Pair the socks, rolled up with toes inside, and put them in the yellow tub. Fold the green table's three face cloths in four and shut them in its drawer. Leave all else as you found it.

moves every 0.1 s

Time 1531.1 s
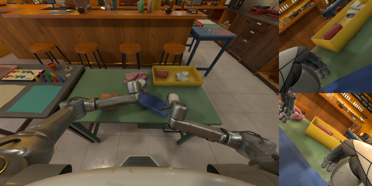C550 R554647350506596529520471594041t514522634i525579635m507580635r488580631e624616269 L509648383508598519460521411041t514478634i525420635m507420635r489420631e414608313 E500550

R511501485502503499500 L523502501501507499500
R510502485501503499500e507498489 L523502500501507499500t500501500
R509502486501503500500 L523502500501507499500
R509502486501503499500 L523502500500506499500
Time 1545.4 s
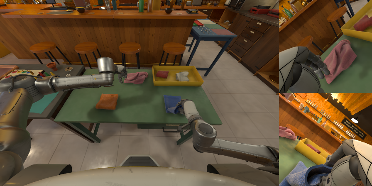C551 R564631333501585553502447585001t517539635i526555636m507557637r489551632e644594250 L469618383503600509474509404041t514478634i525420635m507420635r489420631e381571313 E500550

R500494515484501501500t503522492e502484529
R500495515484500501500t503522492
R500497514484500500500t503522492
R500498513484501500500t503522492
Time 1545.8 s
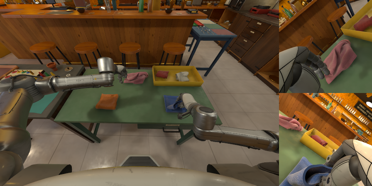C551 R564631338501595533503467595000t517539635i526554636m507557636r489551632e645588261 L469618382503600509474509404041t514478634i525420635m507420635r489420631e381571313 E500550

R500499512484501500500t503522492
R500501512484500500500t503522492
R500502511484500500500t503522492
R500502511484501501500t503522492
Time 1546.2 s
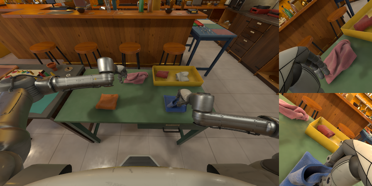C551 R565632342500599510503490599000t517539635i526554636m507557636r489551632e644581271 L469618382503600509474509404041t514478634i525420635m507420635r489420631e381571313 E500550

R500503511484501501500t503522492
R500504511483500501500t503522492e494484525
R500505511484500500500t503522492e493486525
R500505512484500500500t503522492
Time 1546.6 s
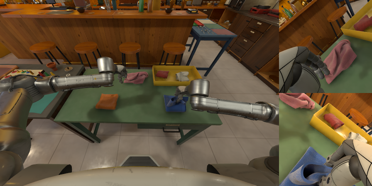C551 R565634346500599487504513599000t517539635i526554636m507557636r489551632e642575280 L469618382503600509474509404041t514478634i525420635m507420635r489420631e381571312 E500550

R500506512484500500500t503522492
R500506512484501501500t503522492
R501506512484501501500t503522492
R500507513484500501500t503522492
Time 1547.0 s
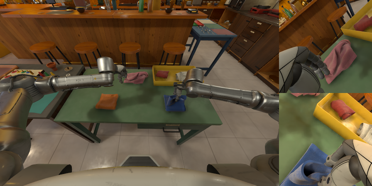C551 R565637351498593464504536593000t517539635i526554636m507557636r489551632e637573290 L469617382503600509474510404041t514478634i525420635m507420635r489420631e381571312 E500550

R500508513484500500500t503522492
R500510514484500500500t503523492
R500511515484501500500t503523492
R500511515485501501500t503523492
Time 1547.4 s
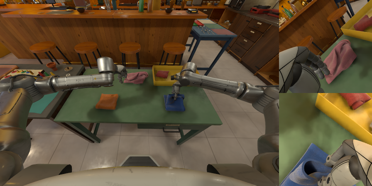C551 R565641356497582443504557582000t516539635i526554636m507556636r489551632e630573299 L469618382503600509474509404041t514478634i525420635m507420635r489420631e381571312 E500550

R500511514489500501500t503523492
R501510513492500500500t503523492
R500509511494500500500t503523492
R500506508496500500500t503523492 L500499499
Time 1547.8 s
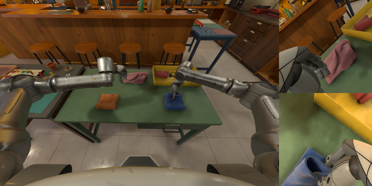C551 R565645361496574433503567574000t516539635i526554636m507556636r489551632e623576306 L469617382503600509474509404041t514478634i525420635m507420635r489420631e381571312 E500550

R500503503t503523492
Rt503523492
Rt503523492
Rt503523492
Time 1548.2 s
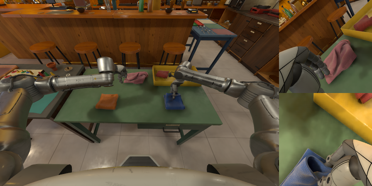C551 R565646362496574433503567574000t516539636i526554636m507556636r489551632e622576307 L469617382503600509474510404041t514478634i525420635m507420635r489420631e381571312 E500550

Rt503523492
Rt503523492
Rt503523492
Rt503523492
Rt503523492
R499499499t503523492
R498500500502499499500t503523492
R496501500504499499500t503522492i496490496r500501500
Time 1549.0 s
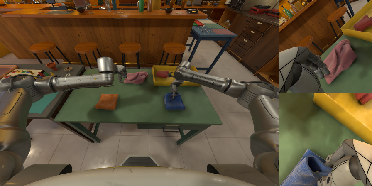C551 R565646362497575434503566575000t516539636i526554636m507556636r489551632e622576307 L469618382503600509474509404041t514478634i525420635m507420635r489420631e381571312 E500550

R497502500507499500500t502516495i497495498m499496498r500504500
R498502501509500500500t501509497i498500499m500500498r500506500
R499501501512500499500t500501499i500508500m500505499r500509500
R499499501514500499500t501504499i500502499m500501499r500504500
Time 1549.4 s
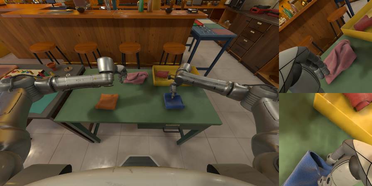C551 R564647363499584446504555584004t517540635i525560636m507560635r489559632e624577304 L469618382503600509474509404041t514478634i525420635m507420635r489420631e381571312 E500550

R499499500514500500500t500500499i500504499m500503500r500505500
R499498500514500500500
R499498500514500499500t499496499i499506499m500506499r500506500e509502489
R499497500515500499500t500498500i500502500m500502500r500502500
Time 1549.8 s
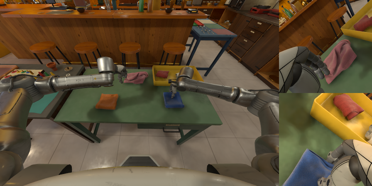C551 R564647365499593464504536593010t516538634i525564635m507564635r489564632e628578299 L469617382503600509474509404041t514478634i525420635m507420635r489420631e381571312 E500550

R499497500514500500500t499495500i500504501m500504500r500504500
R499497499514500500500r500503500
R499498499514500500500t499494500i500505500m500506500r500507500
R499498500514500500500t500498500i500501500m500502500r500502500
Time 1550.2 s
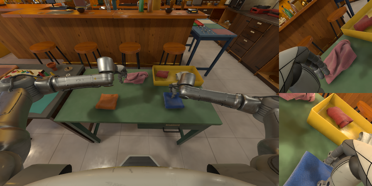C551 R564646366500599483504517599020t516533634i525568635m507569635r489569632e632581293 L469617382503600509474509404041t514478634i525420635m507420635r489420631e381571312 E500550

R499498501512500500500t499496500i500504500m500504500r500504500
R499499500510500499500t500498500i500502500m500502500r500502500
R499499501509500499500t499495500i500505500m500505500r500505500
R499499501509500500500t500499500i500502500m500501500r500502500
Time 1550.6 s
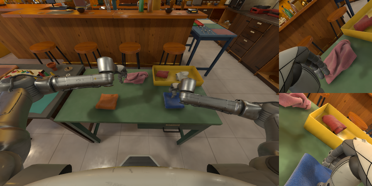C551 R563646367500600498504502600027t515529634i525572636m507573635r489573632e633585289 L469617382503600509474509404041t514478634i525420635m507420635r489420631e381571312 E500550

R499498501510500500500t499496500i500504500m500504500r500504500
R499499500509500500500t500498500i500502500m500501500r500502500
R499499500508500500500t499495500i500505500m500505500r500505500
R499499500507500500500t500499500i500501500m500501500r500501500
